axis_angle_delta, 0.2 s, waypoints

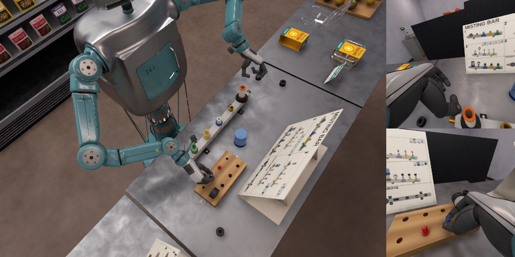R 521 -168 50, 39 50 -78, 79 -61 0, 0, tips 15 36 124, 16 57 125, 6 44 66. L 416 281 172, 23 -37 -90, -85 -52 -1, 15, tips 17 -26 106, 17 -68 108, 7 -44 74. Base. Camera 775 -449 1049, -39 35 -85, 76 64 -9

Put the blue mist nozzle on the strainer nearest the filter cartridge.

right position: -0.1 0.3 1.3; gripper: 0.0; thumb: 0.1 1.1 -0.3; index: 0.2 -1.1 -0.4; middle: 0.0 0.0 -0.3
left gripper: 1.5; thumb: 0.0 0.0 0.0; index: 0.0 0.0 0.0; middle: 0.0 0.0 0.0
